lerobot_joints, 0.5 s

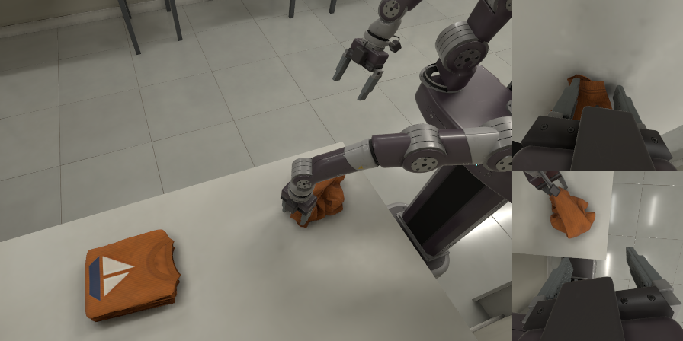R joints 22 -14 25 132 33 22 -66, 339 -251 1105, 34 9 -94, 25 -97 0, 94. L joints -25 91 -2 36 0 55 55, 570 -47 824, 0 0 -100, 50 -86 0, 60. Torso joints 787. Base. Camera 847 363 1732, -19 -55 -82, -94 33 0
{"right_j1.pos": 21.8, "right_j2.pos": -13.7, "right_j3.pos": 25.2, "right_j4.pos": 132.3, "right_j5.pos": 32.9, "right_j6.pos": 22.4, "right_j7.pos": -65.5, "right_grip.pos": 100, "left_j1.pos": -24.8, "left_j2.pos": 91.4, "left_j3.pos": -2.4, "left_j4.pos": 36.0, "left_j5.pos": -0.2, "left_j6.pos": 54.8, "left_j7.pos": 55.1, "left_grip.pos": 63, "t1.pos": 786.9, "forward.pos": 0.0, "left.pos": 0.0, "turn_left.pos": 0.0}

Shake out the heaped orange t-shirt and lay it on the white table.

{"right_j1.pos": 21.7, "right_j2.pos": -13.4, "right_j3.pos": 25.2, "right_j4.pos": 132.1, "right_j5.pos": 32.8, "right_j6.pos": 22.4, "right_j7.pos": -65.3, "right_grip.pos": 100, "left_j1.pos": -24.8, "left_j2.pos": 94.2, "left_j3.pos": -3.3, "left_j4.pos": 33.3, "left_j5.pos": -0.1, "left_j6.pos": 55.6, "left_j7.pos": 55.0, "left_grip.pos": 63, "t1.pos": 786.8, "forward.pos": 0.1, "left.pos": 0.1, "turn_left.pos": 0.0}
